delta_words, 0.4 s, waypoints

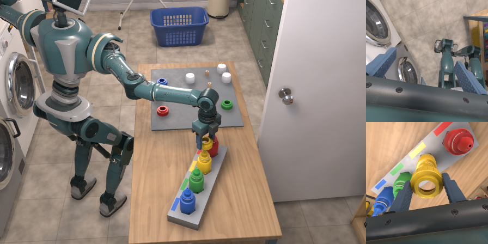R 84 1025 994, -1 100 -2, 73 2 68, 56. L -711 940 1912, 0 100 1, 85 0 -52, 110. Base. Camera 2017, 0 68 73, 100 0 0

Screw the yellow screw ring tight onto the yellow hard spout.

R down 2 near 4 cw 2 close 10 L down 1 tipaway 0 B500500500
